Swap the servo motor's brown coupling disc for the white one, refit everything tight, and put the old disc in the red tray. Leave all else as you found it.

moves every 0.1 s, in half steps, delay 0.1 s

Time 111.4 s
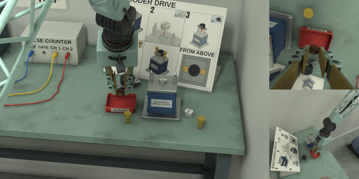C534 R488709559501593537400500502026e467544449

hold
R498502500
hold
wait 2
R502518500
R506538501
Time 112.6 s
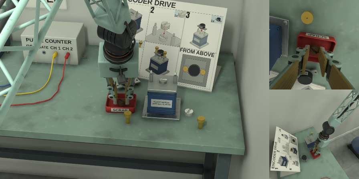C534 R489720559501593537400500502026e468552452

hold
hold
R500502500500500500513
hold
hold
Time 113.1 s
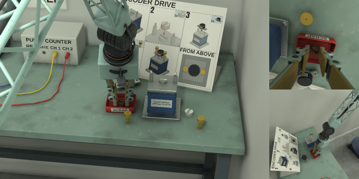C534 R489720559501593537400500502027e468553452

hold
hold
hold
R500486500
R500462500
R500436500500506502500
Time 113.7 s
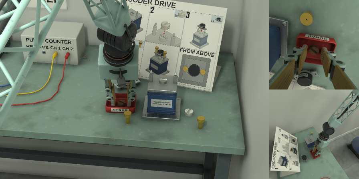C534 R489720559501593537400500502039e468552452

R500422500495518507500
R500412498492528513500
R500396500489536514500
R509390497487544516500
R521392498487548516500
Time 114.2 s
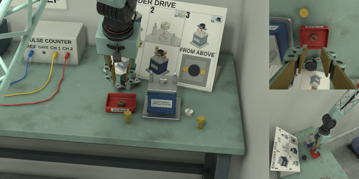C534 R489695559501594533404492525039e466535445

R550416492487550516500
R584452484485550514500
R609486482487548514500
R617500480488546512500
R617500480490544510500
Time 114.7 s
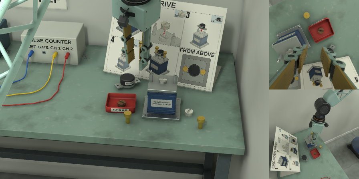C534 R505680556501597522423486563039e474534442

R615502481491544507500
R613506479489546506500
R613508481489548504500
R598532483489550504500
R569568488489552502500
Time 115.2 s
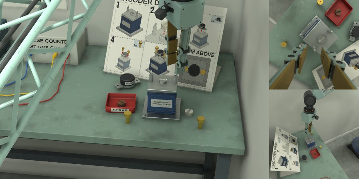C534 R535680551499599512458489590039e491548442

R538602494487552502500
R513614498488548500500
R502602500492540499500
R498580502494530497500
R500550500496518497500
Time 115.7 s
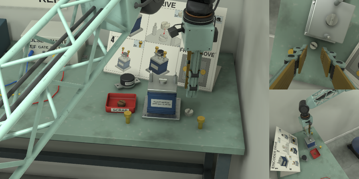C534 R545703549499600501502499600039e499576448

R500524500
R498504500502502498500
hold
hold
hold
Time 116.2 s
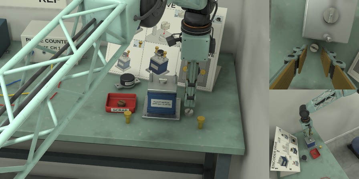C534 R545710549500600500511500599039e498582450

R500518502
R500536502500498500500
R500552500
R502546500
R502536500
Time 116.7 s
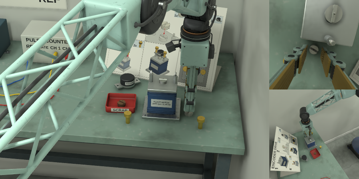C534 R545717549500600500510500600039e499587450

R500528500
R500512502
R500502502
hold
hold
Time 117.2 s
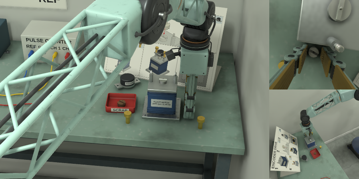C534 R545723549500600500510500600039e499591451

R500500500500500500460
hold
hold
hold
hold
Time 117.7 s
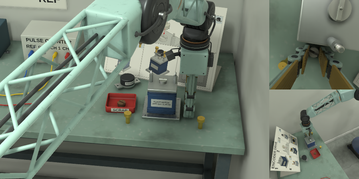C534 R545723549500600500510500600027e499591451

hold
hold
hold
R500480500
R500458500500496500500
R500428500500492500500
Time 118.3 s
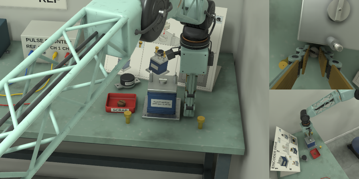C534 R545718549500600501508499600026e499588451

R500414500498488500500
R498398500498484500500
R496394499498482502500
R489392502498482502500
R477400506498482502500
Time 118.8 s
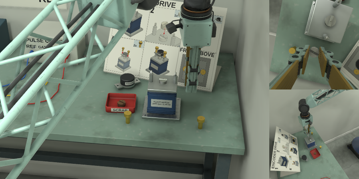C534 R545695549501600501496499600026e497572448

R449420513498480502500
R425448522498478500500
R414486526496480499500
R419514524498482500500
R446536517500488502500
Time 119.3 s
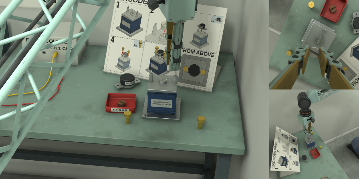C534 R526682555501600500476501597026e485561450

R476540508502492502500
R496540501
R500534498
R500518500
hold
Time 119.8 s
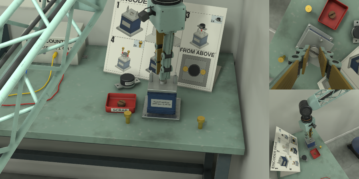C534 R523690555500600500472500596026e484565451

hold
hold
R500504500
R500506498
R500508498
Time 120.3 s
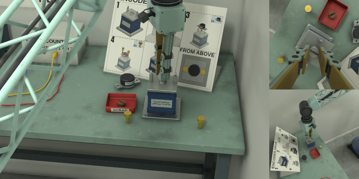C534 R523691555500600500472500596026e484565451

R500508500
hold
hold
hold
R500504500
R502506500
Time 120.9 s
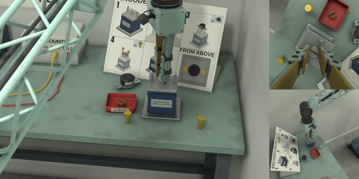C534 R523692555500600500472500596026e484565452

R502506500
hold
hold
R500502500500500500539
hold
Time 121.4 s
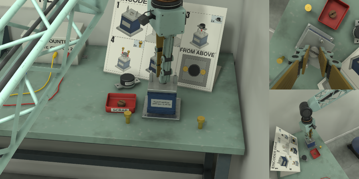C534 R523693555500600500472500596026e484566452

hold
R500502500
hold
hold
R500488500
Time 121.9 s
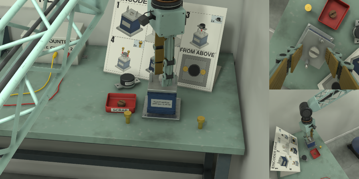C534 R523693555500600500472500596065e484567452

R500466500
R495450505502494498500
R487446514505486497500
R470456531507478495500
R452470555512470492500
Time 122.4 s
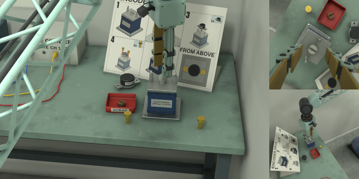C534 R522684557501600502468498595066e483560450

R437484572514466490500
R432494577514466488500
R434504578514466488500
R434514576515464486500
R439534573515460484500
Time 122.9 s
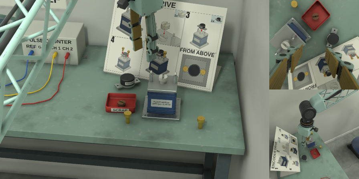C534 R506680574507599514441493580065e471560454

R446554564517458483500
R461574550518458481500
R474586534518462481500
R484582520515468484500
R493566507510476488500
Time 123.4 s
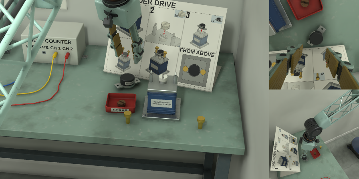C534 R494695589514595529415497552066e460567459

R498542502508486491500
hold
hold
hold
hold
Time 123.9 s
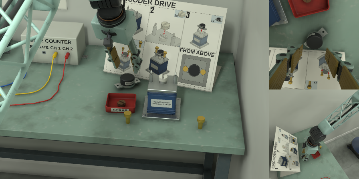C534 R493704590517592536409500542065e459568459

hold
hold
R502502500
hold
hold
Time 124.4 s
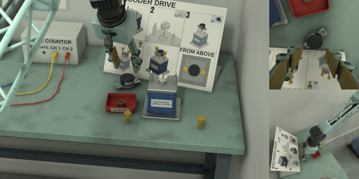C534 R493705590517592536409500542066e459569459

hold
R500518500
R500538500
R500550500
R500544500
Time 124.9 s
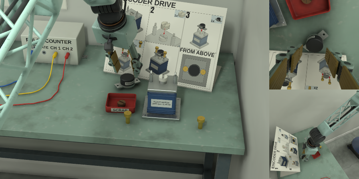C534 R493711590516592535409500542066e460573461

R500536500
R500528500
R500514500
hold
hold
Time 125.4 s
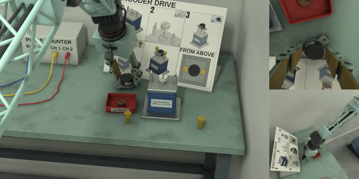C534 R493717590517592536409500542066e460578462

hold
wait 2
R500500500500500500460
R500500500500500500460
R500500500500500500460
R500500500500500500460
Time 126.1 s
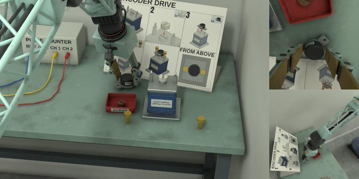C534 R493717590517592536409500542060e460578462

R500500500500500500490
R500500500500500500490
R500500500500500500490
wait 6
R500480500500502500500
R500456498500506500500
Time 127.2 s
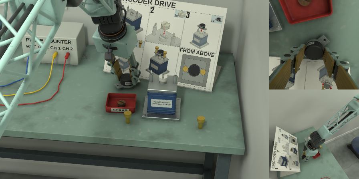C534 R493717590517592536409500542051e460578462

R501422496498512502500
R503400494498518502500
R510390488496524501500
R518388481496526499500
R528396466496528499500
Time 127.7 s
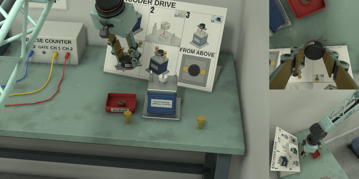C534 R494694588521592533417499556051e458564458

R539408450498532500500
R554430434498532500500
R566456422496528499500
R572482415496526499500
R572494413498524500500
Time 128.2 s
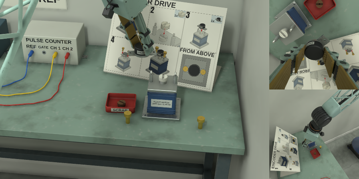C534 R507676573528592526434499575051e460543450

R567504420498524500500
R559512429496522497500
R539520450496516497500
R521526473496510497500
R508520491
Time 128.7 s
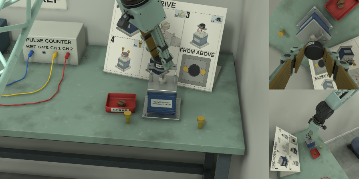C534 R522680555533592521448499586051e468534444

hold
hold
hold
R502504500
R502510500
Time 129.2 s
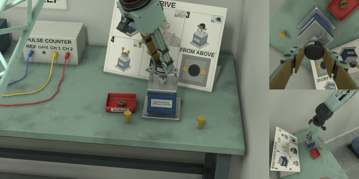C534 R522681555534592520449500586051e468535445

R502514500
R500514500
R500512500
R500514500
hold
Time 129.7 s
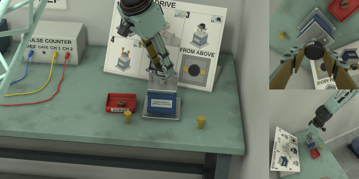C534 R522685555534592520449500586051e468538446

hold
hold
R500504500500500500510
hold
hold
hold
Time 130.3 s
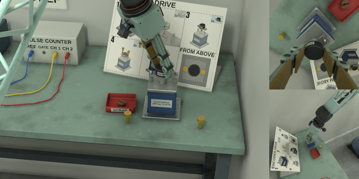C534 R522685555534592520449500586052e468538446

hold
hold
R500488500
R500464500
R491452494494488501500
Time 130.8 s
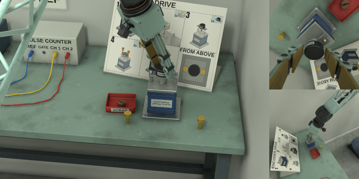C534 R522684555534592520449500586062e468538446

R474462483484468501500
R458482472477450502500
R445492464473440501500
R438496461473438501500
R434504460473436503500
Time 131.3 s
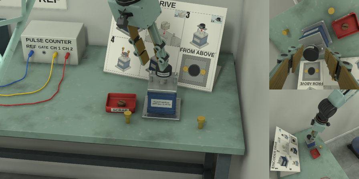C534 R513676548527595517420512559062e466529441

R439514463475436506500
R451524467476436508500
R462538475478436508500
R469548480480436509500
R476554484482438509500
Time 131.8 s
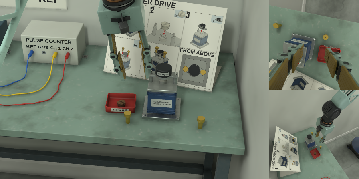C534 R499682540516598509401516500061e463527441

R482558489484438511500
R487562492486436512500
R491566494490438512500
R493564495492444511500
R496552497494456509500
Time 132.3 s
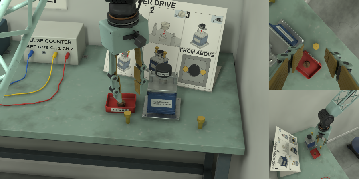C534 R495699537504600502417504444062e467539446

R498534500497472506500
R500514500499488504500
hold
R502498500502500500500
hold
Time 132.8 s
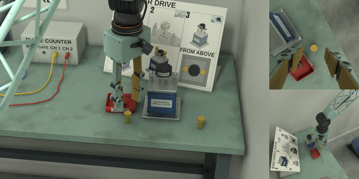C534 R495705537500600500428499430062e470546449

hold
R500526500500500500476
R500552500
R500560500
R498544500
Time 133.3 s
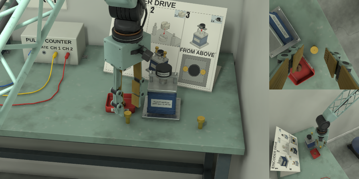C534 R495712537500600499429499430055e470549450

R498520500
R500508500
hold
hold
hold
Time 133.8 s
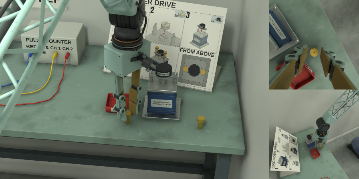C534 R495716537500600500429500430038e471553452

hold
R500500500500500500462
hold
hold
hold
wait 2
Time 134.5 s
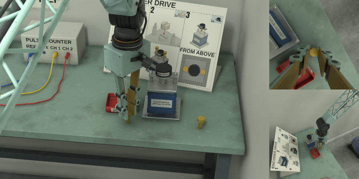C534 R495716537500600500429500430023e471553452

hold
hold
R500484500500494500500
R500464500500484500500
R500440500500468500500
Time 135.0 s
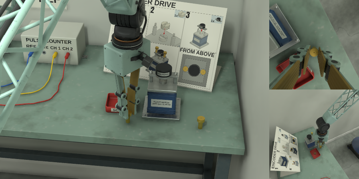C534 R495714537500600500431500428022e471553452

R500428502500452500500
R502418502498442500500
R506414503498436500500
R507416505498432500500
R510420510498432502500
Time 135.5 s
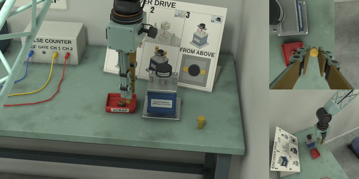C534 R495693538500600501474501403022e469540446

R514428515498432502500
R517432519498434500500
R524442526500434500500
R533454534500432500500
R545476546500432500500
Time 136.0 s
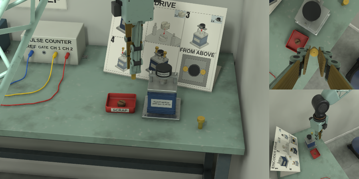C534 R501674544500600500543500410022e471535444

R553494556500434500500
R555508556502438500500
R549516547504446499500
R529522531504462499500
R513524517504478499500
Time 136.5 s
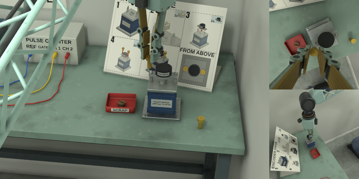C534 R513675556499600499582500443022e478555450

R505520505
R502506500502498498500
hold
hold
R500504500
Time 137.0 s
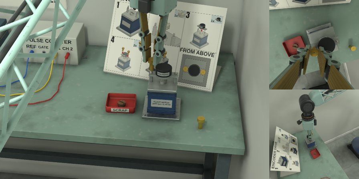C534 R514677557500600500585500447022e478555450

R498508502
R498514500
R500512500500502500500
R500508500500510500500
R500504500500524500500
